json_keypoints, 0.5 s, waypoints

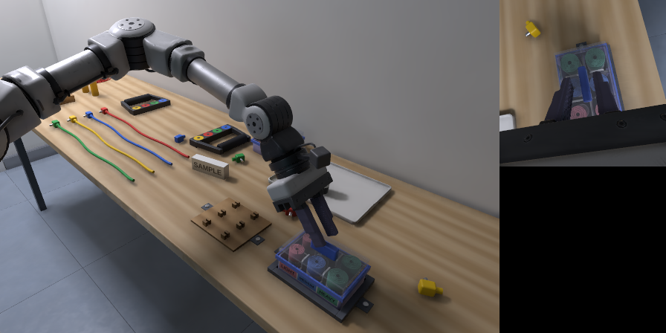R 516 -520 101, -13 -60 -79, -98 21 0, 28. Base. Camera 67 -637 499, 74 44 -51, 52 -85 1
{"arm": {"points": [531.7, -448.1, 195.3, 540.1, -525.3, 100.7, 492.8, -515.1, 100.5]}, "base": [0.0, 0.0, 0.000]}

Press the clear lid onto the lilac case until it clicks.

{"arm": {"points": [540.0, -405.3, 257.5, 549.2, -482.0, 162.6, 501.7, -472.5, 162.6]}, "base": [-0.5, 0.1, 0.000]}
